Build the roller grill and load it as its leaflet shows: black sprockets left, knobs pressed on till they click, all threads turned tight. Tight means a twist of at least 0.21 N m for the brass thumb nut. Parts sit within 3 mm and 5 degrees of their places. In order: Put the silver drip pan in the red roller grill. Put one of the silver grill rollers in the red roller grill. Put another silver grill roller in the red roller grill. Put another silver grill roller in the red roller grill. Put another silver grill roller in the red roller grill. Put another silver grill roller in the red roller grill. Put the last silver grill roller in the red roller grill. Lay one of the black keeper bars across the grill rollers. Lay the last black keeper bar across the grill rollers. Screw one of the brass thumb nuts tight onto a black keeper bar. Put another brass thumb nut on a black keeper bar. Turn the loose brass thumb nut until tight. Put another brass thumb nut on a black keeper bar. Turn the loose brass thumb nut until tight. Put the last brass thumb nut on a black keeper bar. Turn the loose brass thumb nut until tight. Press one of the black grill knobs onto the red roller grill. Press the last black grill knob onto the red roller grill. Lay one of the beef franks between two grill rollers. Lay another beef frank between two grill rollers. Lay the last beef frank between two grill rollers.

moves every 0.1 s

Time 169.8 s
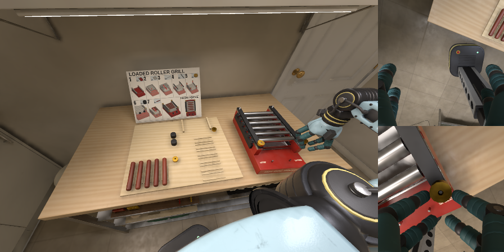C546 R622606328500600500592500460027t518479631i519522631m481514628r481486628e617552252 L390542256500600500588500547111t519566631i519434631m481434631r481566631e397509184 E472546

Rm500508503r500492503
Rt500499500r500493502
Rm500504501
Rm500502501
Rr500499501
Rr500499501
R500499500500499500500
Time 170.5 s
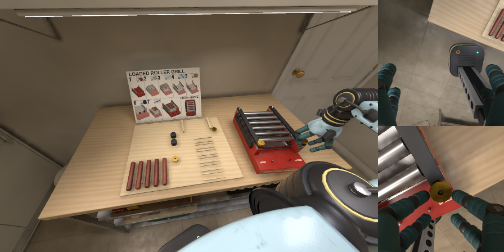C546 R622606328500600500592500460028t518478631i519522631m481522631r481478631e617552252 L390542256500600500588500547111t519566631i519434631m481434631r481566631e397509184 E472546

R502499502500496500500
R502499503500494501500
R502500502
hold
hold
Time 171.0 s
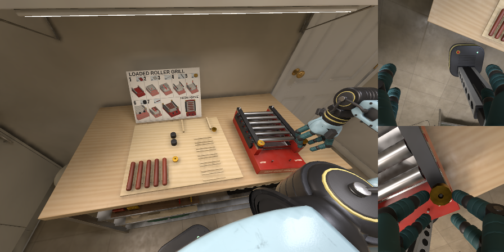C546 R623606329499600500594500465028t518478631i519522631m481522631r481478631e617552253 L390542256500600500588500547111t519566631i519434631m481434631r481566631e397509184 E472546

hold
Rt501504500i500496500m500495500r500505500
Rt501505500
R500499500i500496500m500495500r500505500
Rt500503499i500495499m500496499r500505499
Rt500512495i500481492m500483492r500518492
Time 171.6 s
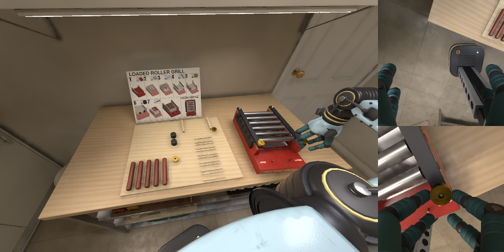C546 R623606330499600500594500465024t519480631i519520631m481516631r481484631e618552253 L390542256500600500588500547111t519566631i519434631m481434631r481566631e397509184 E472546

Rt500521490i500468484m500471484r500529484
Rt500524488i500465480m500471482r500529482
R499499501500507500500t500524489i500465481m500479487r500521487
R498499502500515500500t500523490m500480488r500520488
R498499502500521500500t500522490
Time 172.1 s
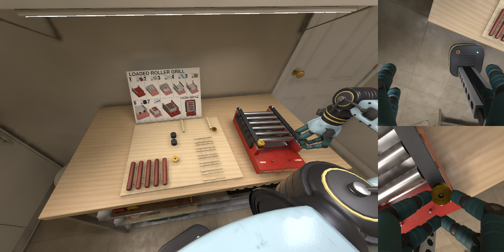C546 R622606330499600499590500456020t518482630i519518630m481505626r481495626e618551254 L390542256500600500588500547111t519566631i519434631m481434631r481566631e397509184 E472546

R498499502500522499500e501502501
R499499502501517499500i500467482
hold
Rt501521491m500481489r500519489
R500499499
Ri500468483m500482489
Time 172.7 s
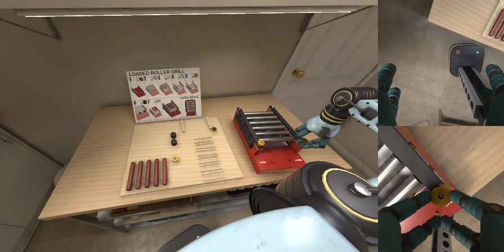C546 R622606330500600500581500441020t518482630i519518630m481505627r481495627e618552254 L390542256500600500588500547111t519566631i519434631m481434631r481566631e397509184 E472546

R500499499500501500500m500482489r500518489
R499499500500507500500t501520492i500469484
R498499501500514500500m500483490
R498499501500520500500r500517490
R497499502500522500500
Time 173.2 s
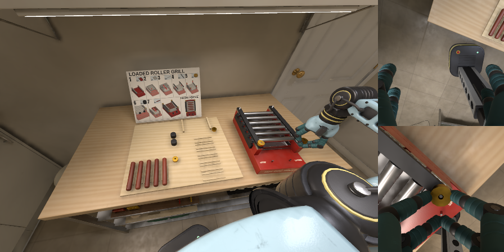C546 R621606331500600500570500429020t518482630i519518630m481505627r481495627e618552254 L390541256500600500588500547111t519566631i519434631m481434631r481566631e397509184 E472546

R497499502500523500500
R498499502500523500500t501519492i499470485m500484490e501502503
R498499502500523500500
R498499502500522500500
R498499501500516500500
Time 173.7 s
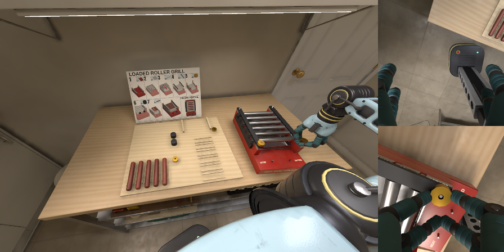C546 R620606332500600499544500410020t518482630i519518631m481505627r481495627e618552256 L390542256500600500588500547111t519566631i519434631m481434631r481566631e397509184 E472546

R499499500
R499499499501504500500
hold
hold
R500499499500501500500t501515494i499475489m500487493r500513493
R500499499500500500500t500506499i500490497m500495498r500505498
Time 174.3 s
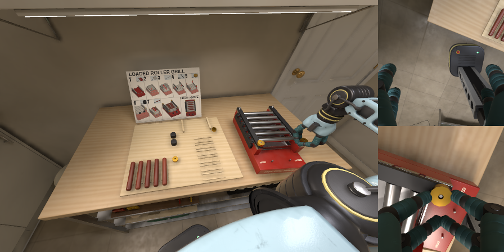C546 R620606332500600500540500408021t518482630i519519631m481505627r481495627e618551256 L390542256500600500588500547111t519566631i519434631m481434631r481566631e397509184 E472546

R500499499500499500500t500499500i500501500m500501500r500499500
Rt500497500i500503500m500503500r500497500
R499500499500499500500t501495500i500505500m500505500r500496500
R499498499t501491500i500508500m500514502r500486502
R499488499500500500500t501493500m500516503r500485503
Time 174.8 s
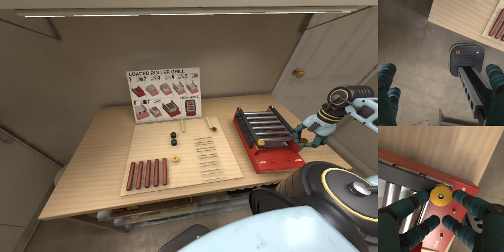C546 R620606332500600500542500409032t518476631i519524631m481511628r481489628e618551256 L390542256500600500588500547111t519566631i519434631m481434631r481566631e397509184 E472546

R497477499t500497500i500503500m500514503r500486503
R483472498500496499500m500509502r500491502e500498502
R465475497499490499500e500499503
R444484496499482500500m500503501r500497501e501502503
R430493494499476500500e501502508
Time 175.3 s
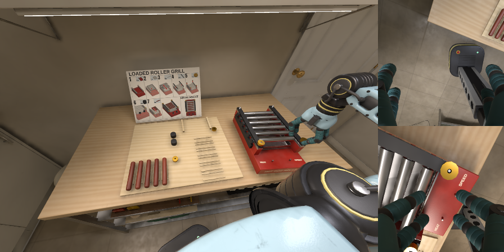C546 R610597332501600500550499414038t518473631i519527631m481525631r481475631e618550256 L390541256500600500588500547111t519566631i519434631m481434631r481566631e397509184 E472546

R423499494500473501500e501503513
R420503493500472501500r500499500e501501520
R420505493500472501500e500501530
R420507493499473501500e499500539
R420508493499473501500e496500548
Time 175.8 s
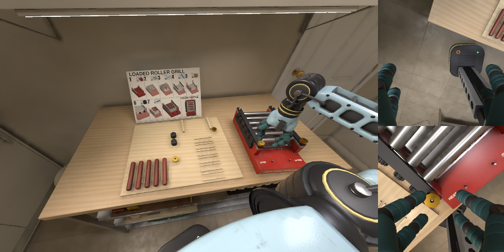C546 R577598330502600500580499440038t518473631i519527631m481526631r481474631e618551266 L390542256500600500588500547111t519566631i519434631m481434631r481566631e397509184 E472546

R420509493499473502500
R420510493500473502500
R420511492500473502500
R420511492500473501500
R420512492500473501500
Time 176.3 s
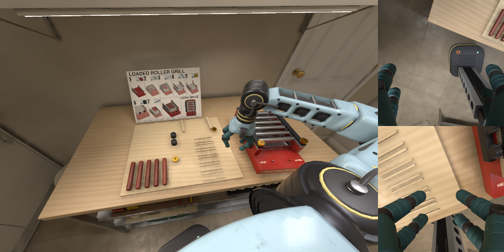C546 R543602327502600500597499476038t518473631i519527631m481526631r481473631e611551294 L390541256500600500588500547111t519566631i519434631m481434631r481566631e397509184 E472546

R421513492500472501500
R421514493500472502500e440507565
R421515492500472502500e434507557
R422516492500472502500e427506549
R424519492500472501500
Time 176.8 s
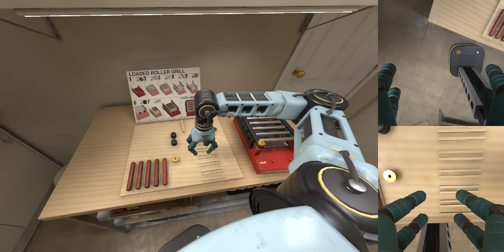C546 R509608324501600500599499517038t518473631i519527631m481526631r481473631e585554321 L390542256500600500588500547111t519566631i519434631m481434631r481566631e397509183 E472546

R430520493500473501500
R444521494500478502500
R460520495501484502500
R479514497501491502500
hold
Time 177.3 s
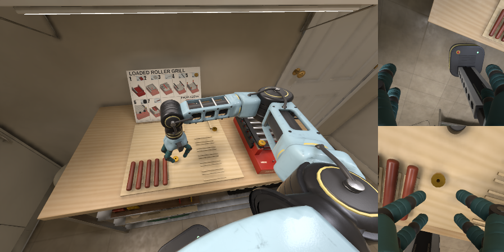C546 R487616323501600500589499545038t518473631i519527631m481526631r481473631e563557330 L390541256500600500588500547111t519566631i519434631m481434631r481566631e398509183 E472546

hold
R500500499500499501500
hold
hold
R501512500
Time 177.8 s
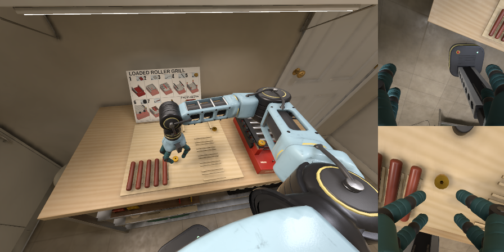C546 R486617322500600500588500547038t518473631i519527631m481526631r481473631e562558330 L390541256500600500588500547111t519566631i519434631m481434631r481566631e398509183 E472546

R502524500
R502532499
R501532499
R501529499
R501524499
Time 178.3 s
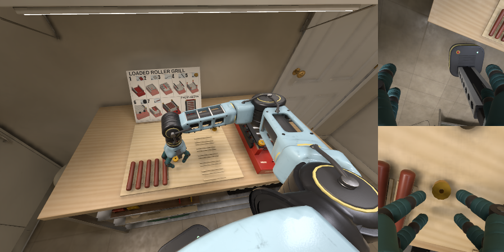C546 R486628322501600500588500547038t518473631i519527631m481526631r481473631e562563329 L390541256500600500588500547111t519566631i519434631m481434631r481566631e398509183 E472546

R501515499
hold
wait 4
R502501500
Ri500499500
hold
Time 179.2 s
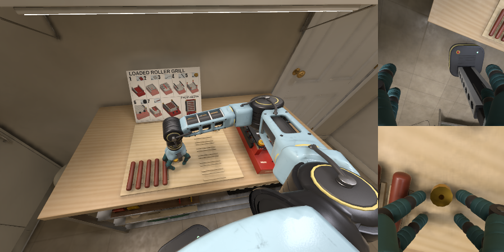C546 R487632323500600500588500547038t518473631i519527631m481526631r481473631e562564329 L390541256500600500588500547111t519566631i519434631m481434631r481566631e398509183 E472546

Rm500501500
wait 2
Rt501510500i500495500m500495500r500510500
Rm500495500
Rt500504500i500495500r500505500
Rt500503500i500495500m500495500r500505500
Ri500495500m500495500r500504500
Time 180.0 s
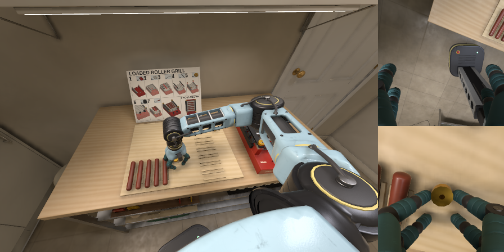C546 R487632323500600500588500547025t519481631i519522631m481521631r481479631e562564329 L390541256500600500588500547111t519566631i519434631m481434631r481566631e398509184 E472546

Rt500501500i500497500m500498500r500502500
Rt500504499i500492498m500494498r500507498
Rt500509497i500485495m500488495r500513495
Rt500512495i500480492m500483493r500518493
Rr500514494
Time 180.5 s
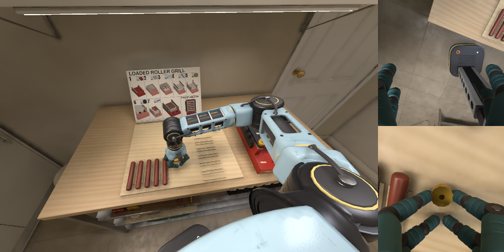C546 R487632323500600500588500547021t519483630i519520631m481507626r481493627e562564329 L390541256500600500588500547111t519566631i519434631m481434631r481566631e398509183 E472546

R500494499t500510497i500483494m500494498r500506498
R500482499i500484495m500498500
R508471505
R523464514t500509497i500485495m500498500r500502499
R540465525t500508498i500486496m500499500r500501500
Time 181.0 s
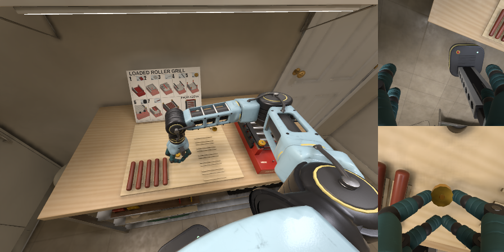C546 R491623325500600500588500547021t519483630i519520631m481507627r481494627e566561329 L390541256500600500588500547111t519566631i519434631m481434631r481566631e398509183 E472546

R554468534t500507498i500488496m500501500r500499500
R562473540t500506498i500489497m500502501r500498501e555481479
R566476543t500505498i500490497m500503501r500497501
R567478544i500491497m500504501r500497501
R567480544t500505499i500492498r500497501
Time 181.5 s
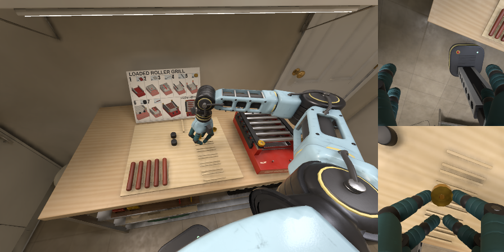C546 R517612343499600500588501547022t519482631i519520631m481510628r481491628e588554320 L390542256500600500588500547111t519566631i519434631m481434631r481566631e397509183 E472546

R567480544i500490497m500501500r500499500
R568481544t500507498i500488496m500498499r500502499
R568481544m500497499
R569482544i500489497m500498500r500502500
R568483544r500500501
